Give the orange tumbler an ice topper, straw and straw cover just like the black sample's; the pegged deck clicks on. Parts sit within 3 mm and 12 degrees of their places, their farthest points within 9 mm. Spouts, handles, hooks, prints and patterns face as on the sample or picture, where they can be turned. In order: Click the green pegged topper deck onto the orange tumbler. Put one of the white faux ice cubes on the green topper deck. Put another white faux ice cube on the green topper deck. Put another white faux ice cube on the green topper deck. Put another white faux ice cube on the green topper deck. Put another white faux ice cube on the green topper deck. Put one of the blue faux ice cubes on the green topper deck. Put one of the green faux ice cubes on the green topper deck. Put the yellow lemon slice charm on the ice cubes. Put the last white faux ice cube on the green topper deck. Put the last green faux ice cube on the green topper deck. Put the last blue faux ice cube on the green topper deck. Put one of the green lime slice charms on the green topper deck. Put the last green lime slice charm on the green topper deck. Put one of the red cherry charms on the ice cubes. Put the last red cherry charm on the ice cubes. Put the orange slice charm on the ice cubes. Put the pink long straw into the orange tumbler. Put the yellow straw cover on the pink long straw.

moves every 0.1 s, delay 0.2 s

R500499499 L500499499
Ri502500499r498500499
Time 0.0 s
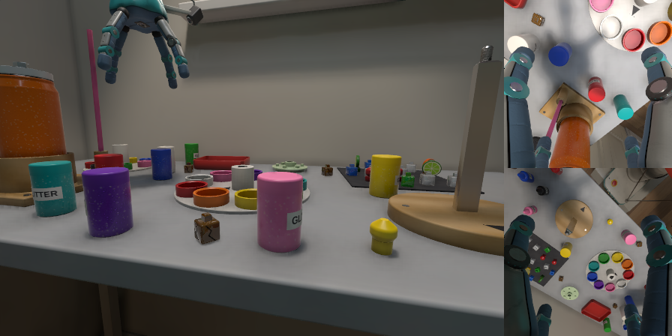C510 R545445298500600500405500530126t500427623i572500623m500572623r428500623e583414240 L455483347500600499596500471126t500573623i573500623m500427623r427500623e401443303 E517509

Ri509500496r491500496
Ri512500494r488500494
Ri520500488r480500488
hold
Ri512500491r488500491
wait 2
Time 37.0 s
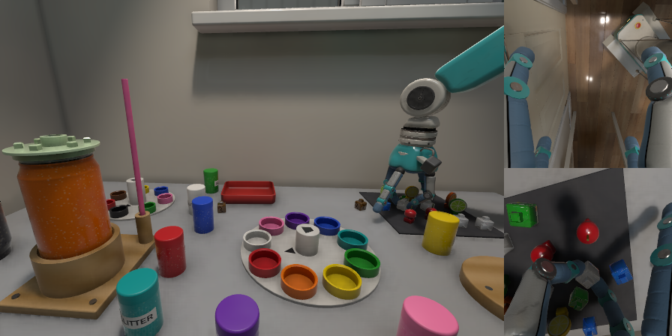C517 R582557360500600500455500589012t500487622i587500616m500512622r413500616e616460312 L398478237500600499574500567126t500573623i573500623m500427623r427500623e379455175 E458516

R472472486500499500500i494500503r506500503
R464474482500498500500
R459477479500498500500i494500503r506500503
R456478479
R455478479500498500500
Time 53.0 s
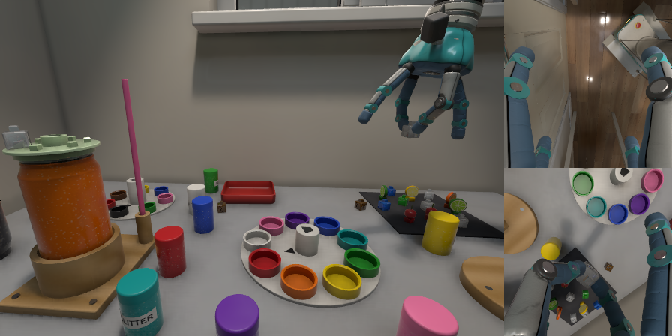C517 R559513335483599500495500600012t500488622i576500622m500513622r424500621e623449290 L398478237500600499574500567126t500573623i573500623m500427623r427500623e379455175 E458516

R456470493500493500500
R455473493500493500500
R453479493500493501500
R451485492500493500500
R449491491500493500500e450510543
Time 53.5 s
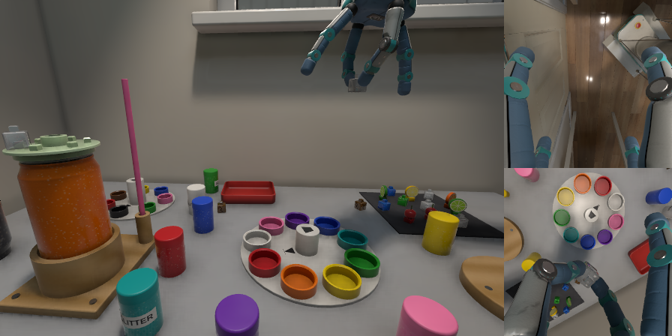C517 R534497331483599497481500598012t500488622i576500622m500513622r424500622e612454313 L398478237500600499574500567126t500573623i573500623m500427623r427500623e379455175 E458516

R448496491500492500500
R448498491500492500500
R447499491500493501500
R447499491500493501500
R447499491500492500500
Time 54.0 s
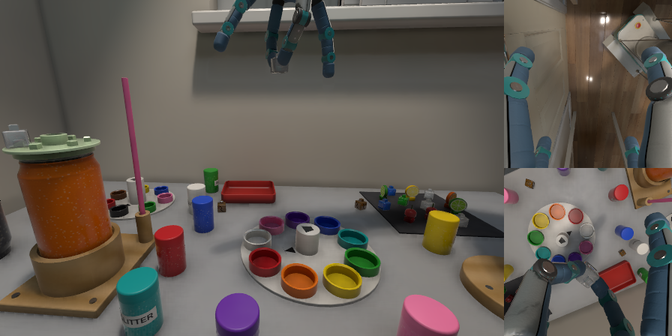C517 R506492327484599494467500594012t500488622i576500622m500513622r424500622e584459335 L398478237500600499574500567126t500573623i573500623m500427623r427500623e379455175 E458516

R447499491500492500500
R447499491500493501500
R448498490500493501500e448498496
R449499490501492501500
R453503491501493500500
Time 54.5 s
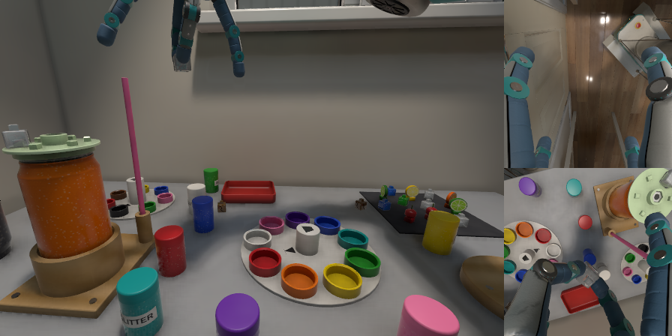C517 R476493322485599492454501589012t500488622i576500622m500513622r424500622e552461341 L398478237500600499574500567126t500573623i573500623m500427623r427500623e379455175 E458516

R459510493500493500500
R470519495500493501500
R482528497500494501500
R492529498500496501500
R498526499500497500500
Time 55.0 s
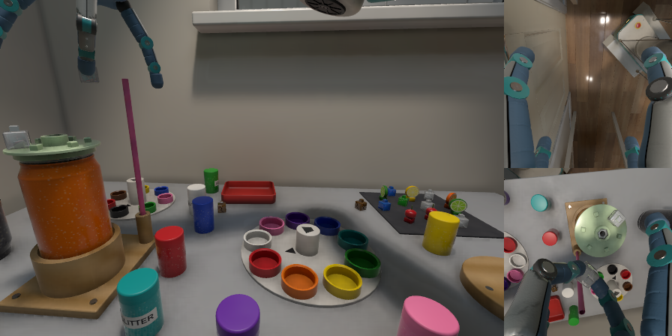C517 R452498318487599490442500582012t500488622i576500622m500513622r424500622e528463336 L398479237500600499574500567126t500573623i573500623m500427623r427500623e379455175 E458516

R501517500
R501508499
R501502499
hold
hold
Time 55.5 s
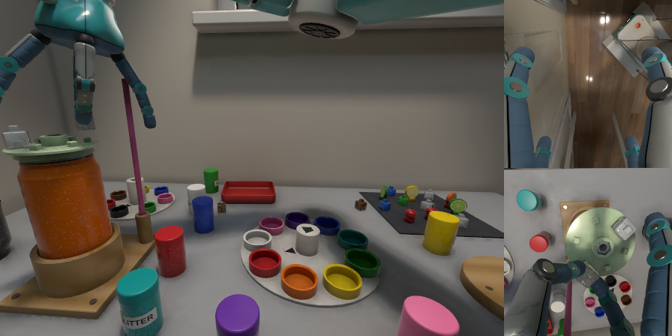C517 R449510317487599489438500579012t500488622i576500622m500513622r424500622e526470337 L398478237500600499574500567126t500573623i573500623m500427623r427500623e379455175 E458516

hold
hold
R501498499
hold
R501498499
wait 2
R501499499
R501502498
R501504498
R501504498
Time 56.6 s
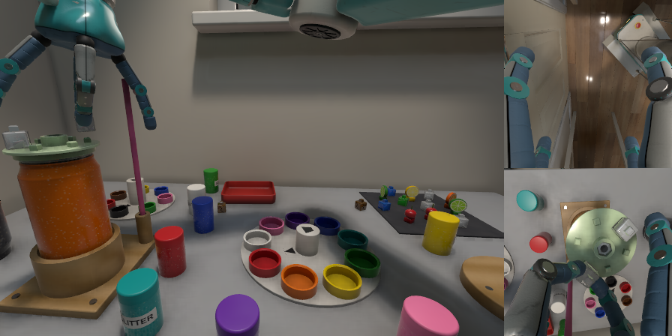C517 R450510317487599489438500579012t500488622i576500622m500513622r424500622e527470337 L398478237500600499574500567126t500573623i573500623m500427623r427500623e379455175 E458516

R501504499
R500504499499500501500
R500504499
R501506500
R501507500
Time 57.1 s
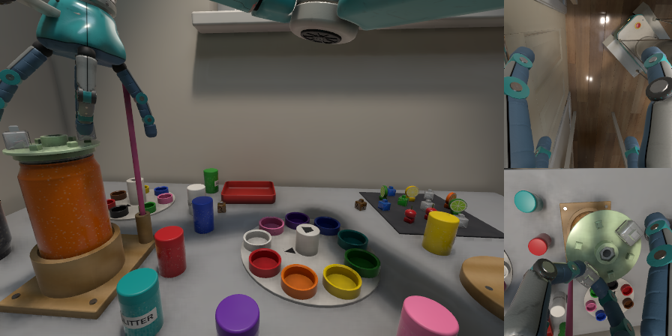C517 R450513317486598489438500579012t500488622i576500622m500513622r424500622e527472337 L398478237500600499574500567126t500573623i573500623m500427623r427500623e379455175 E458516

R501508500
R501509499
R501511499
R500499500500500500500t500519488m500474483
R500499500500500499500t500518488m500472481
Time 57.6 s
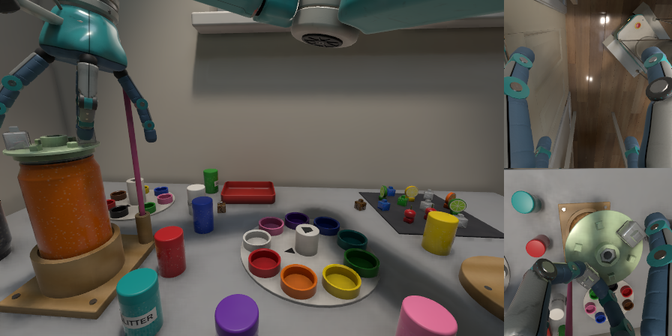C517 R449514317485598489439500579011t500488621i576500622m500513621r424500622e527473338 L398478237500600500574500567126t500573623i573500623m500427623r427500623e379456176 E458516

hold
hold
hold
hold
R501500499t500518489m500473482
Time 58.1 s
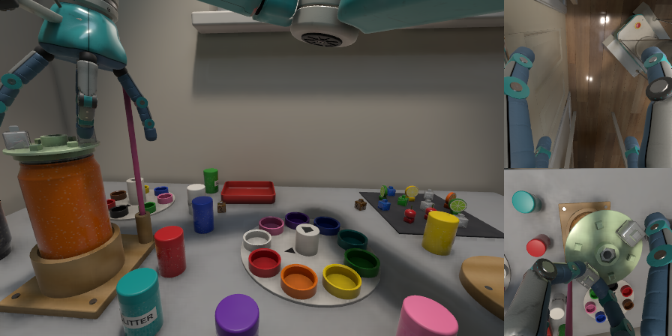C517 R450514317486598489439500579012t500488621i576500622m500513622r424500622e527473338 L398478237500600499574500567126t500573623i573500623m500427623r427500623e379455175 E458516

R501500499500500499500t500509496m500486493
R501499499t500499500m500499500
Rt500498500m500501500
Rm500502500
Rt500499499
hold
R501498499m500500499
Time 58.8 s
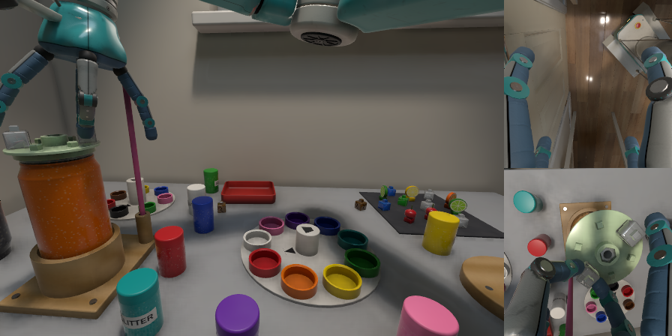C517 R450514317487598489439501579016t500486622i576500622m500515622r424500622e527473337 L398478237500600499574500567126t500573623i573500623m500427623r427500623e379455175 E458516

R501494499m500499499
R501488499
R500478499
R501469500501498500500t500500501i503500499r497500499
R506463501501495500500t500498501i511500494m500502501r490500495
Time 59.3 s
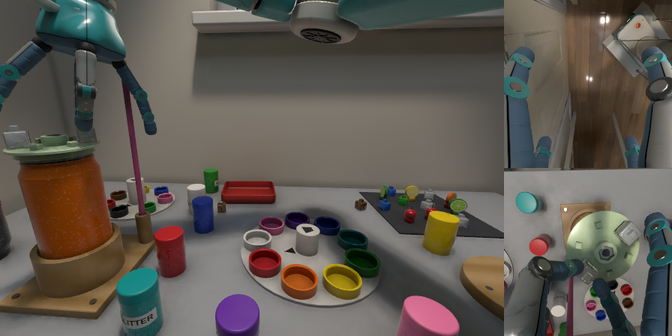C517 R450511317487598488439501579017t500485621i576500622m500516622r424500622e527472337 L398478237500600499574500567126t500573623i573500623m500427623r427500623e379455175 E458516

R513463502501494499500t500497501i515500491r488500494
R525471507501493499500t500497501i513500491m500503501r489500493
R535481511501492499500i511500492m500502501r490500493
R545491513501491499500t500499501r493500494
R550497515501491499500i505500496r493500494e547501511
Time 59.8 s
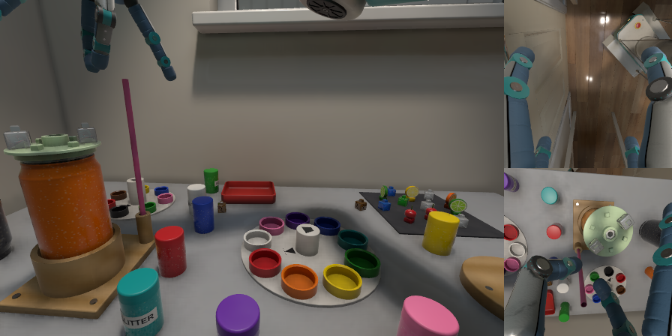C517 R458494319489599489431500572022t500482622i590500614m500517622r412500615e530463337 L398479237500600499574500567126t500573623i573500623m500427623r427500623e379455175 E458516

R552499515501491499500e549500508
R552499515501491498500
R552499516501491498500i501500499
R552499516501491499500
R552499515501491499500
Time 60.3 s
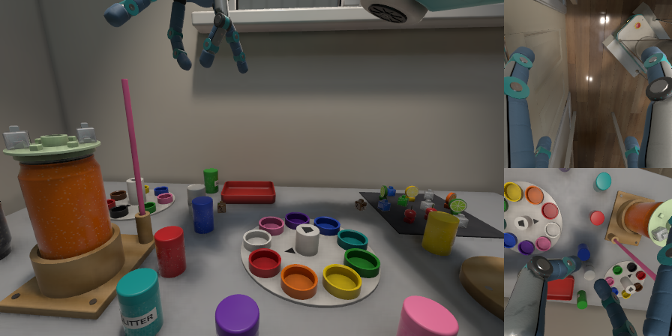C517 R485493328492599489419500559024t500482623i595500609m500518623r405500609e554463342 L398478237500600499574500567126t500573623i573500623m500427623r427500623e379455175 E458516

R552499515502492498500i501500499
R552500515502492498500
R551502515501491499500
R549507514501491499500i502500498
R547513514501491499500
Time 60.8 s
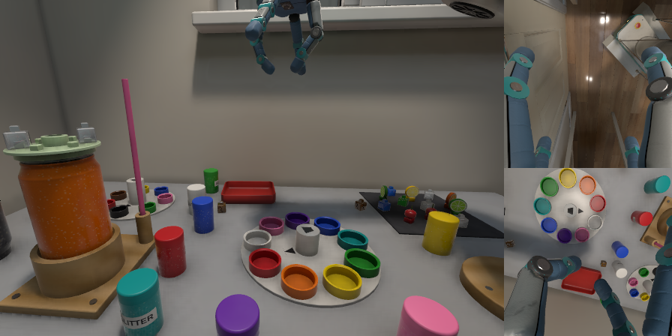C517 R514493337495600491411500545024t500481623i595500610m500518623r404500609e582463337 L398479237500600499574500567126t500573623i573500623m500427623r427500623e379455175 E458516

R545520514501491499500
R543525513502491499500
R543528513502491499500
R543529513501491500500
R542529512501491500500
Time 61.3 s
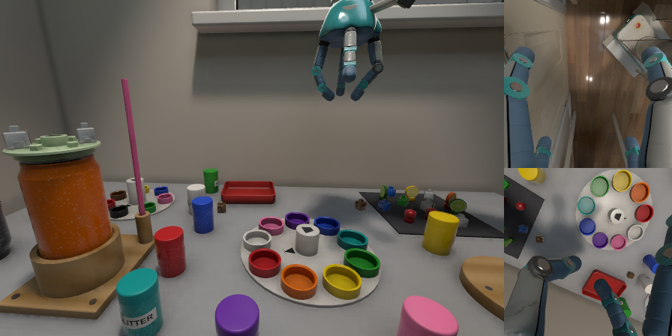C517 R539504345498600493404500529024t500482623i595500610m500518623r404500609e605459322 L398478237500600499574500567126t500573623i573500623m500427623r427500623e379455175 E458516

R542529512502491500500
R542529513502491500500e511491480
R543529513502491499500
R542529513502491499500
R542529513501491500500
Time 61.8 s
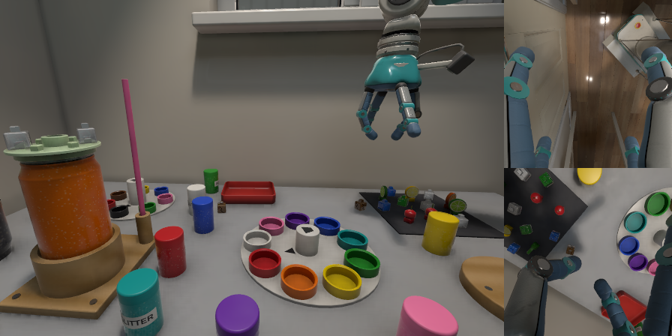C517 R563521352499600496401499513024t500482623i595500610m500518623r404500609e615451307 L398479237500600499574500567126t500573623i573500623m500427623r427500623e379456175 E458516

R542529513501491500500
R541529513502491500500
R540529512502491500500
R536529511501492500500
R528525508501494500500
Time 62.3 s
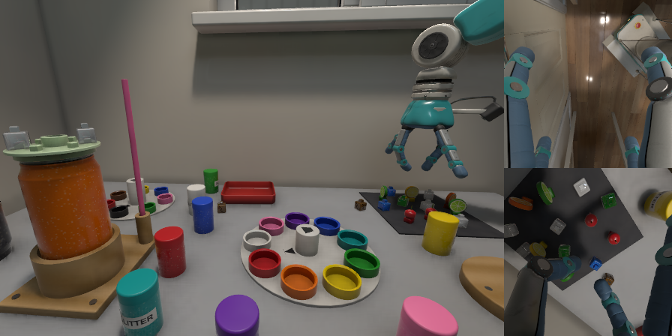C517 R586538360499600498400499496024t500482623i595500610m500518623r404500609e617450304 L398479237500600499574500567126t500573623i573500623m500427623r427500623e379455175 E458516

R519519506501496500500
R510512503
R503506501
R500502499
R500500499
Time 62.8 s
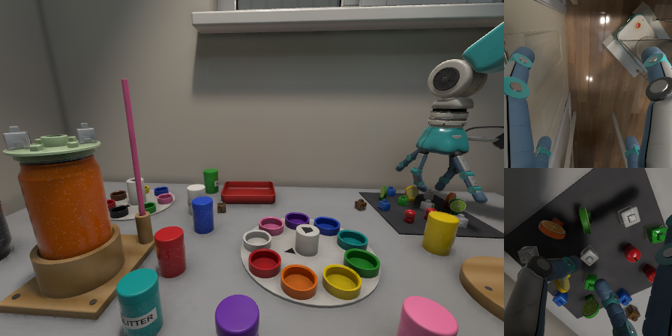C517 R597549363499600499401499488024t500482623i595500610m500518623r404500609e616453307 L398479237500600499574500567126t500573623i573500623m500427623r427500623e379455175 E458516

hold
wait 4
R499499500
hold
hold
hold
